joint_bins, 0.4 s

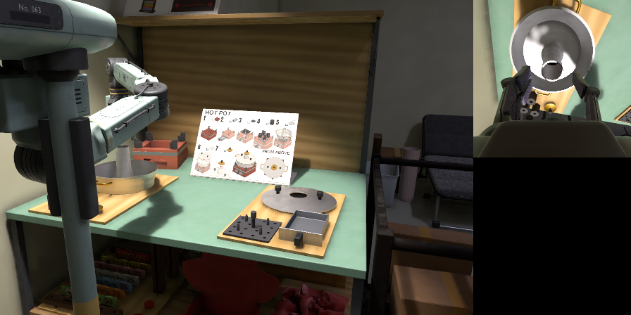R joints 15 103 -82 64 99 -103 41, 817 195 961, -1 0 -100, 19 -98 0, 74. Torso joints 618. Base. Camera -431 -562 1242, 94 24 -25, 25 -97 1

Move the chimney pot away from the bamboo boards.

130 125 128 132 126 131 128 158 128 128 128 128
